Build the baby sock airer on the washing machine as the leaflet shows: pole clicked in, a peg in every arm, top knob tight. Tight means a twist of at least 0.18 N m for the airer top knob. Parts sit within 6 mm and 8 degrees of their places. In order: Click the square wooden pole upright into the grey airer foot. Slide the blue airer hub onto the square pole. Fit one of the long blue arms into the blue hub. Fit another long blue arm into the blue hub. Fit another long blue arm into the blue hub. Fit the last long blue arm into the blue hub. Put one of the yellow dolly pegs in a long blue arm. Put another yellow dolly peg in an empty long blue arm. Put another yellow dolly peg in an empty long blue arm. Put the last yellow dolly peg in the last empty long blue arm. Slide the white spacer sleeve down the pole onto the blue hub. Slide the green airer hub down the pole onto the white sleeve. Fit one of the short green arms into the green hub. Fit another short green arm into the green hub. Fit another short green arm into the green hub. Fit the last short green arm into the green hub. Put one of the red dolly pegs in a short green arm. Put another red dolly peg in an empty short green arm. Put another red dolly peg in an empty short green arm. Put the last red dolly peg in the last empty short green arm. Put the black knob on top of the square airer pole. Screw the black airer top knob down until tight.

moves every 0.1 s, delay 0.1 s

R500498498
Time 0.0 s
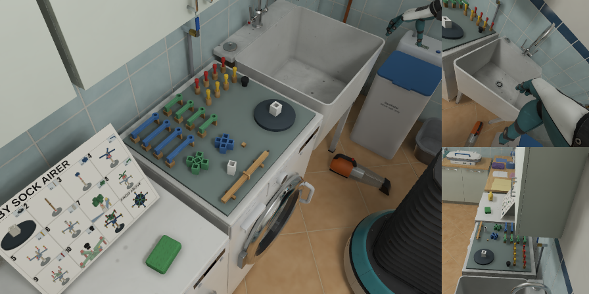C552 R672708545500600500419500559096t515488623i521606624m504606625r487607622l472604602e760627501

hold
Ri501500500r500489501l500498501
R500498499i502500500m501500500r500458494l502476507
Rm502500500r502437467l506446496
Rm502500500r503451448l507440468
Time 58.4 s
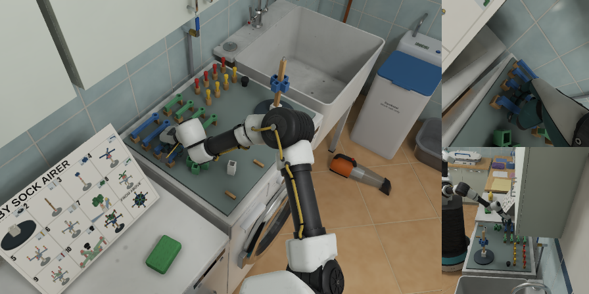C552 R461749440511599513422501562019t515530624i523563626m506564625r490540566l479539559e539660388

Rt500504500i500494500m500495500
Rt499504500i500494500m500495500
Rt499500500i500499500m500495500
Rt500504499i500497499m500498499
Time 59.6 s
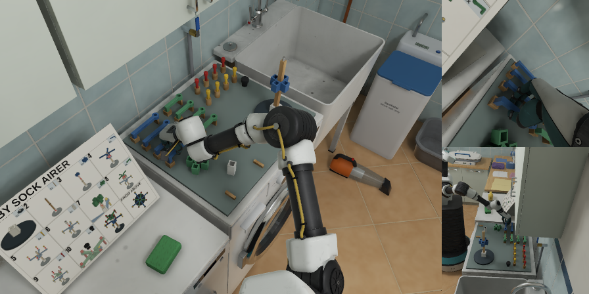C552 R461745440511599513422500562010t515533624i524558626m506558625r490540560l479540554e540658387

R501480499r500501497l500501498
R501485499
R501492498
Rr499501499l500501499
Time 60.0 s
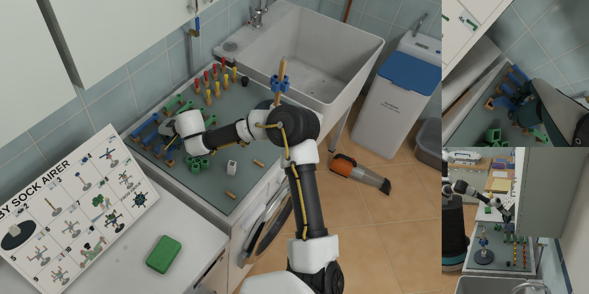C552 R461739440511599513422500562010t515533624i524558626m506558625r490541557l479541552e541655386

hold
hold
R504493500500504500500r500502499
R509488503500508499500
R517483506499513499500
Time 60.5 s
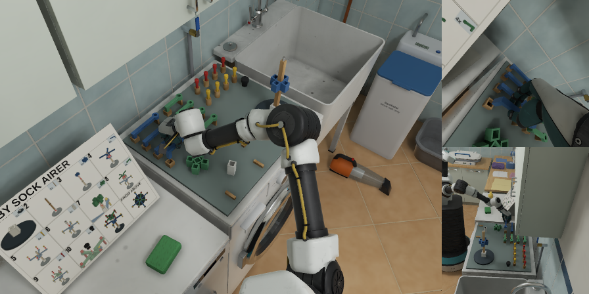C552 R462738441511599512424501565010t515533624i524558626m506558625r490543556l478542551e541654385

R524480509499516498500
R530478512498518498500
R534477514498519497500
R537477515498519497500
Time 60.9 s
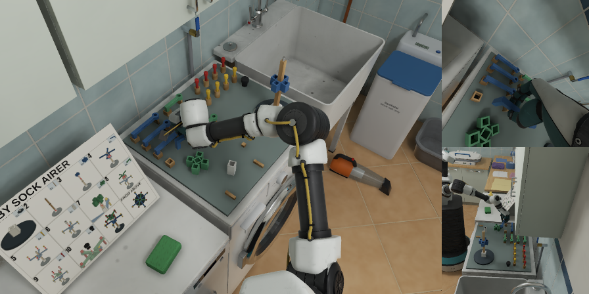C552 R472731445516599507440504580010t515533624i524558625m506558625r490543556l478542551e546653385

R538478516498519497500
R540478516498519497500
R541477516498519497500
R543476516498520497500
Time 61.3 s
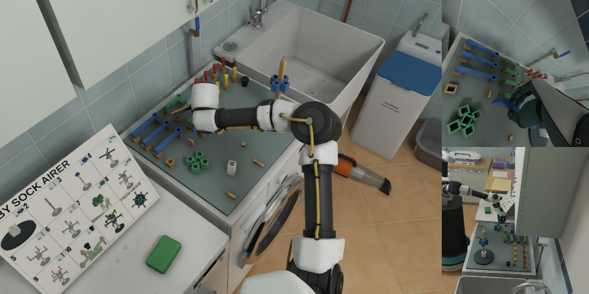C552 R488722452520598499463508593010t515533624i524558625m506558625r490543556l478542551e554654385

R543477516498519497500
R544478515498519497500t502511497
R545477515499519497500
R547477515499520497500
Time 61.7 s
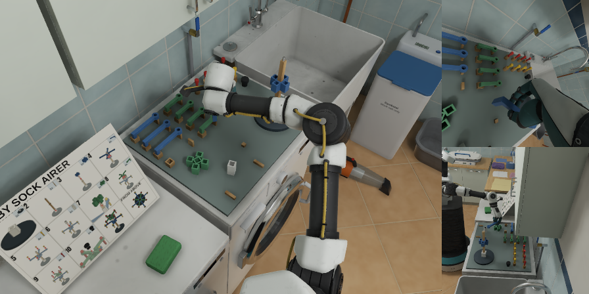C552 R505714459521597490490512599010t516533624i524558625m506558625r490543556l478542551e560656386

R547477514498519497500
R548478513498519497500
R548478513499519497500
R549479513500519498500
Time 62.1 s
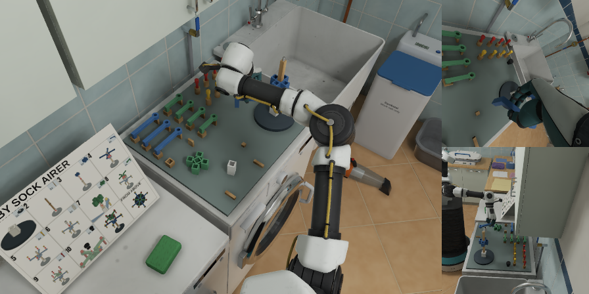C552 R523706465520596482517515598010t516533624i524558625m506558625r490543556l478542551e564658386

R549479512500520498500
R549482511501519498500
R548484512502519498500
R547489514503519499500
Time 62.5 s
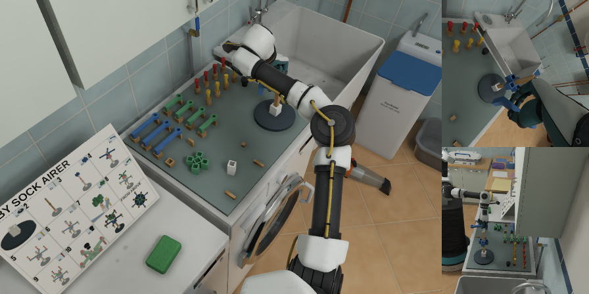C552 R542699470516596477542514590010t516533624i524558625m506558625r490543556l478542551e565659387

R543494517505519499500
R536500519507517499500
R527504519508515499500
R516505516508511499500
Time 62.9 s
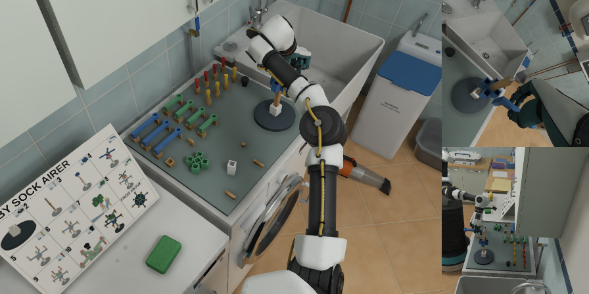C552 R558698478511597480563509577010t516533624i524558625m506558625r490543556l478542551e560662389

R508504511507508499500
hold
hold
R501498496501500500500
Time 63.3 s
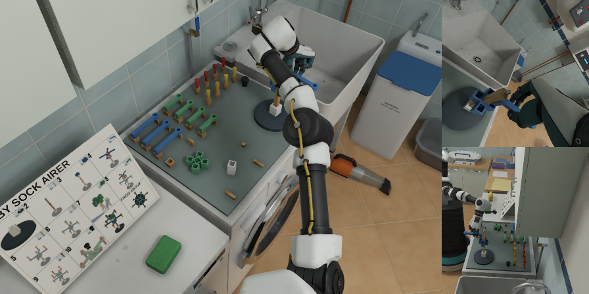C552 R561700483510598486571503571010t516533624i524558625m506558625r490543556l478542551e552665391

hold
Rt503512496
R503501495500500502500
R505504494500500508500
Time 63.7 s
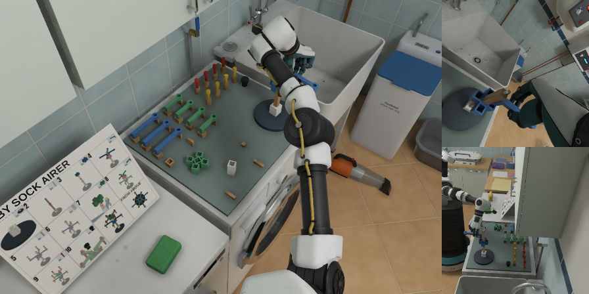C552 R561700484510599486571503571010t516534624i524558626m506558625r490543556l478542551e553665391

R507506494501499512500
R507507495501499513500
R505506495500499510500
R503504496
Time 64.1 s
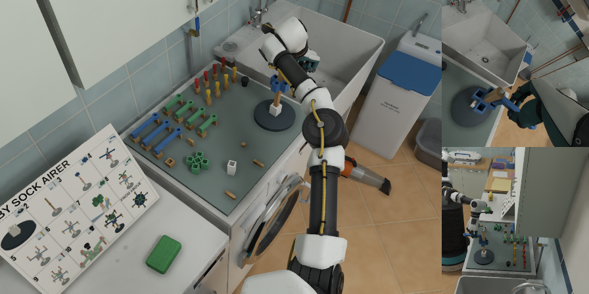C552 R563703483495599487569513571010t517534624i524558626m506558625r490543556l478542551e563666390

R501502496500500502500
R502501496
R502500496500500498500
R500500496500500495500
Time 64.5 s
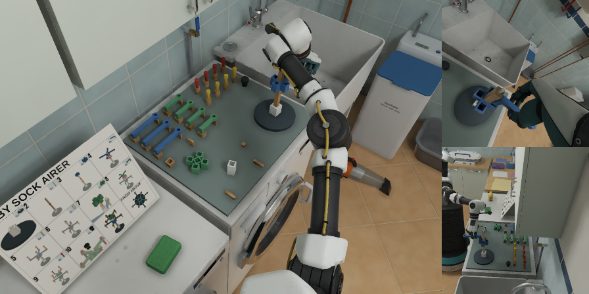C552 R563704483492599486568516571010t516534624i524558626m506558625r490543556l478542551e565667390

R496499496500500490500
R492499496500501486500t501511497
R492499496500501487500
R496499496501500493500
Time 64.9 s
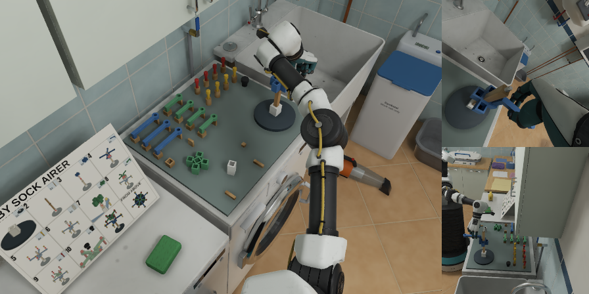C552 R562704483506599486570505571010t516534624i524558626m506559625r490543556l478542551e562666391

R499500497
R501500498500500500500
R500500497
hold
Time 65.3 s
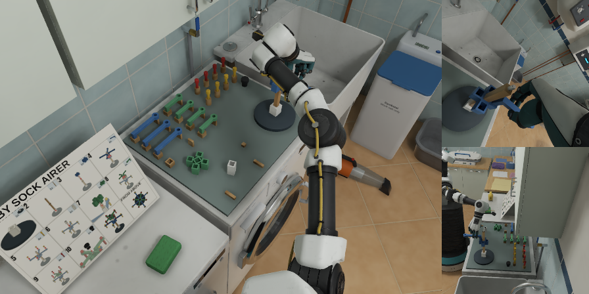C552 R562704483510599487571502571010t515534624i524558625m506559625r490543556l478542551e560666391

hold
R500493497
R500488498
R500489497
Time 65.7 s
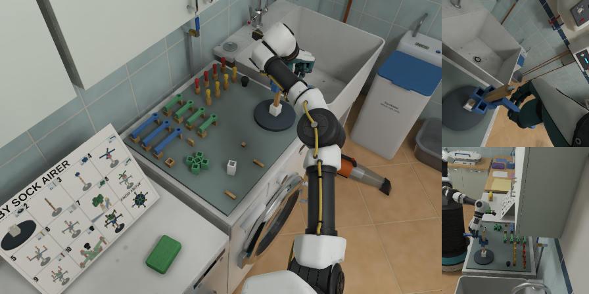C552 R561703483510599487571502571010t516534624i524558625m506559625r490543556l478542551e560666391

hold
hold
hold
hold
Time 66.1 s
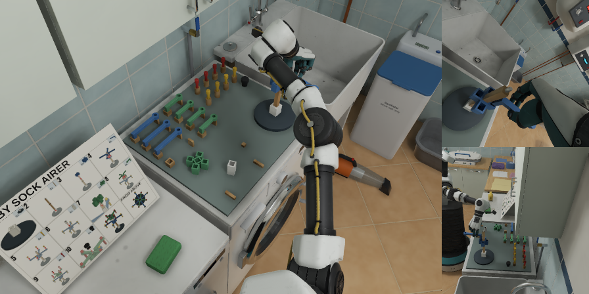C552 R561702483510599487570502571010t516534624i524558625m506559625r490543556l478542551e558665391

hold
hold
R501498495
R501498494
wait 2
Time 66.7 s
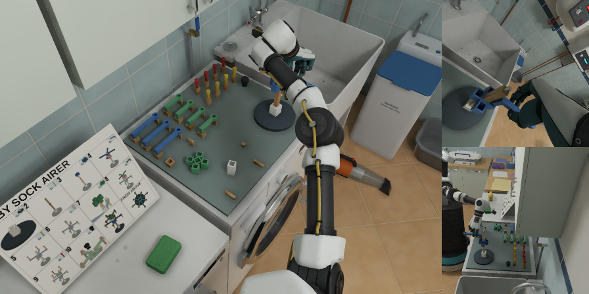C552 R561701482510599487570502571010t516534624i524558625m506559625r490543556l478542551e559665390

hold
R503500498499498504500
R506501499498497508500
R508503498499497511500t503511496i498493498
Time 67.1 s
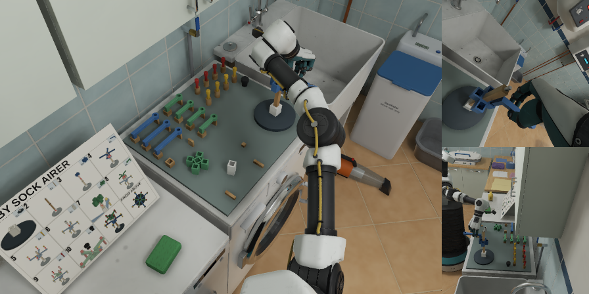C552 R561702482509599486570504572010t516534624i524558625m506559625r490543556l478542551e560665390

R507504497500498511500
R504504496500499508500
R502503496
R501501496
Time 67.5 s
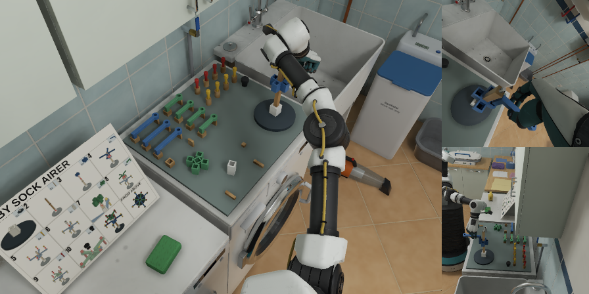C552 R563704483495599485566514573010t517534624i524559626m506558625r490543556l478542551e563666390

R502500496
R501500496500500497500
R499500496500501493500
R494500496500501488500
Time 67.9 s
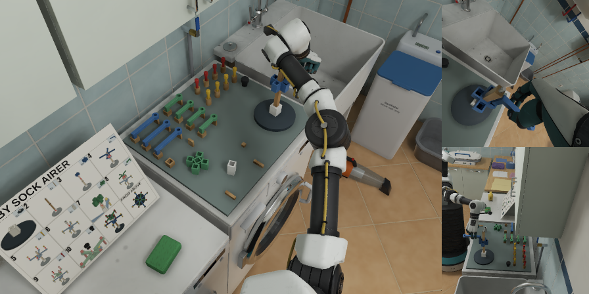C552 R564705483496599485566514573010t517534624i524558626m506558625r490543556l478542551e564667391

R491499496501501485500
R494499496501500489500t501511497
hold
hold
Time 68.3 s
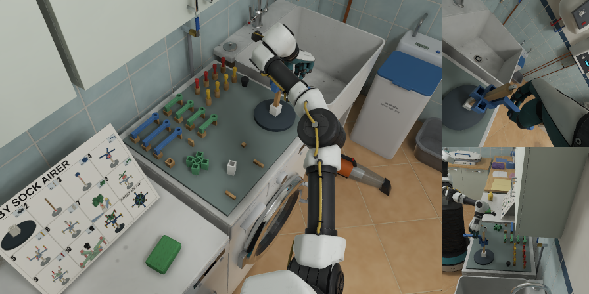C552 R562704482513598486569502573010t516534624i523558626m506558625r490543556l478542551e560666391

R500500497
hold
R500496497
R500490497
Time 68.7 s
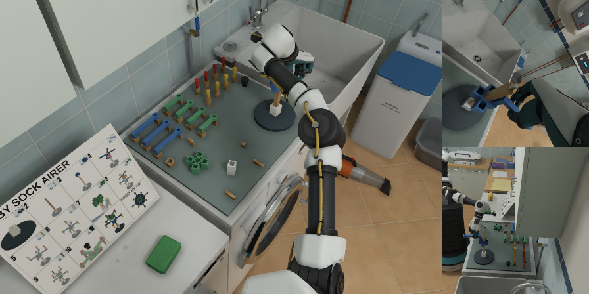C552 R562705482513598486568501573010t516534624i523558626m506558625r490543556l478542551e561666391

R500488497
hold
R501496496
hold
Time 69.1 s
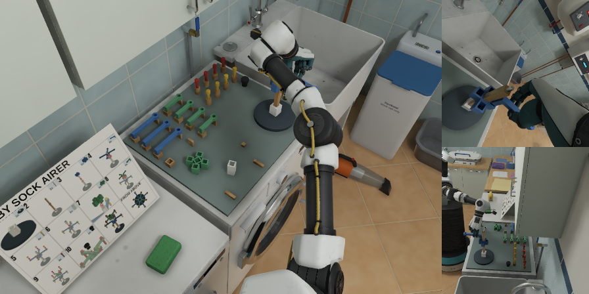C552 R561702483513598486568502573010t516534624i523558626m506558625r490543556l478542551e558665391

hold
R500497496500499497500
R500496496499499494500
R499495497499499494500
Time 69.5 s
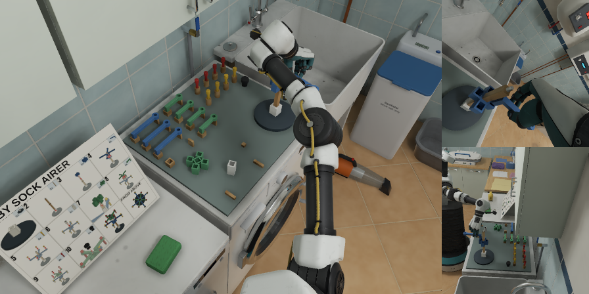C552 R562701483516598486568500573010t516534624i523558626m506558625r490543556l478542551e558665391

R499495497499499495500
R500497496500499497500
hold
hold
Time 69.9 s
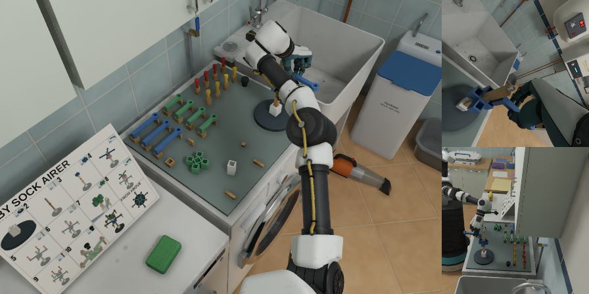C552 R561700483522596485567497574010t516534624i523558626m506558625r490543556l478542551e554665391

hold
hold
R503502497500499506500
R506505497501498512500
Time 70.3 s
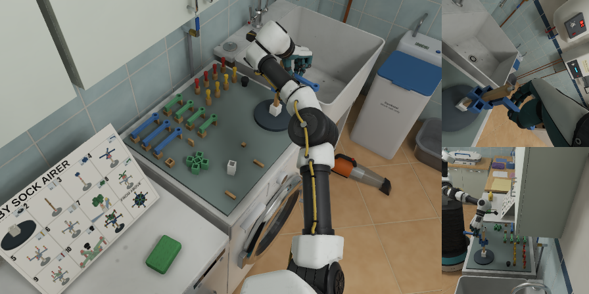C552 R561701483521597485567497574010t516534624i523558626m506558625r490543556l478542551e555665391

R508506496501498514500
R507505496501499513500
R504504496500500508500
R501503496
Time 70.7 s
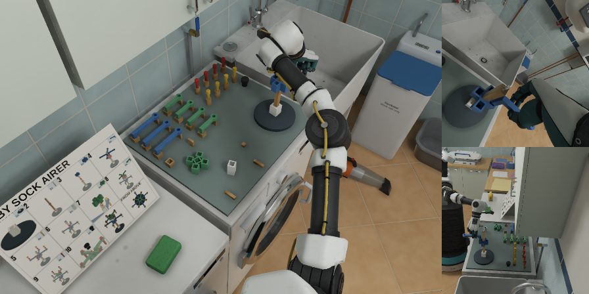C552 R563704483504599486565508576010t516534624i523558626m506558625r490543556l478542551e564666390

R501501496
R502500497500500499500
R502500497500500496500
R499500496500500493500
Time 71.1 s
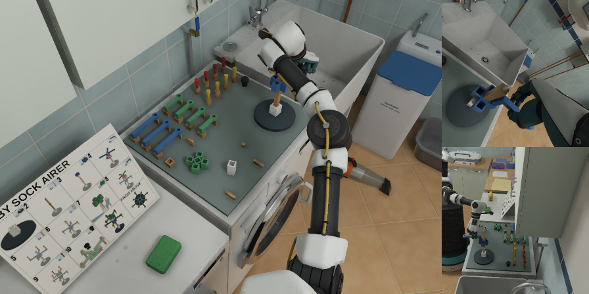C552 R563705483504599486565509576010t516534624i523558626m506558625r490543556l478542551e565667390

R495499495500501488500t500511497
R492499496501501486500
R494499496501500489500
hold
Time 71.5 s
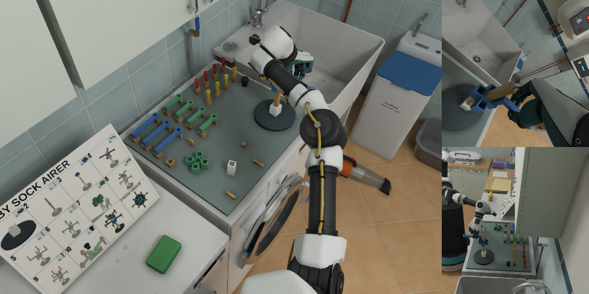C552 R562705483519597486566498575010t516534624i523558626m506558625r490543556l478542551e562667391

hold
R501498497
hold
hold
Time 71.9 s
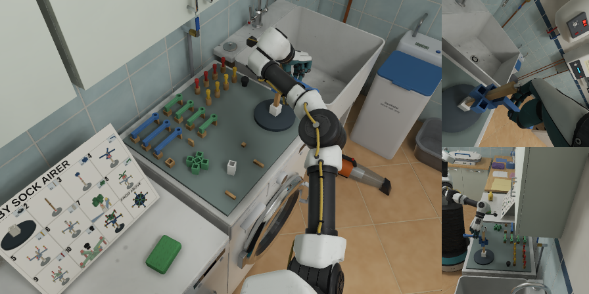C552 R562705483521597486566496575010t515534624i523558626m506558625r490543556l478542551e561667391

hold
R502504497499500500500
R502509497
R501511497499500501500
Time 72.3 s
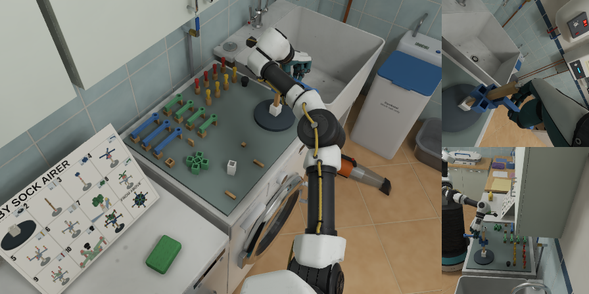C552 R562706483521597486566497575010t515534624i523558626m506558625r490543556l478542551e560667391

R501509497499501501500
R500507496
R500505496500502500500
R501502496500502500500
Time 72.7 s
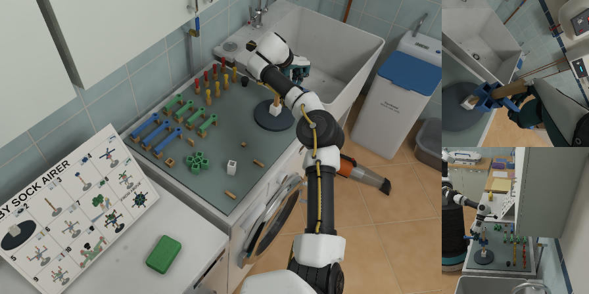C552 R561710483520597484567498575010t516534624i523558626m506558625r490543556l478542551e560668392

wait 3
Rt501505499i500496499m500498499
R501498496t499500500i500499500m500499500
R501497496t500498500i500502500m500502500
R501495496t500496500i500504500m500504500
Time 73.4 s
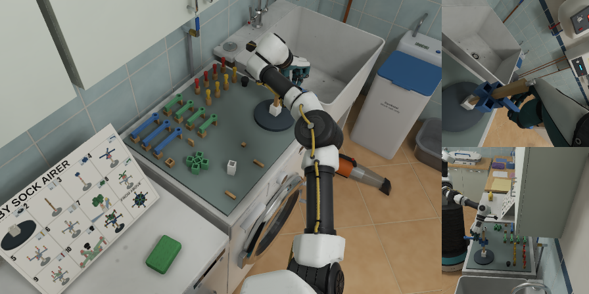C552 R561711483520597484568498574011t516533624i524558626m506559625r490543556l478542551e560669392

R500487496t500491500i500512500m500511500r500499502l500499501
R499477494499498501500t500493500i500510499m500509500r500496503l501497503
R493469485496494502500i500506499r500499505l501498505
R485466476493489503500m500501500r500499503l500499503
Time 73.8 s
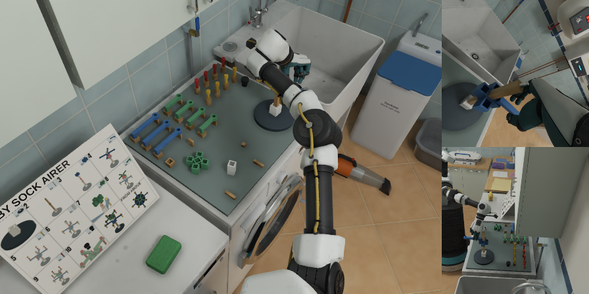C552 R561707482520597483567499574028t515525624i524568626m506568625r490541558l478540552e558667391

R473473472492485503500r500501505l500500502
R464483474493483503500l500500502
R457495480495482503500
R452503485496481503500r500500502l501500502
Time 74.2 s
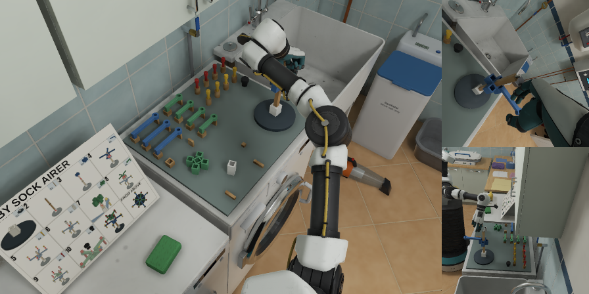C552 R551696473520596478552509585031t515524624i524570625m506569625r490541563l478539556e563660388

R450510489497480503500
R451512491498480503500r500499501l500500502
R451514491499481503500r500499501
R450515491500481503500l500500501
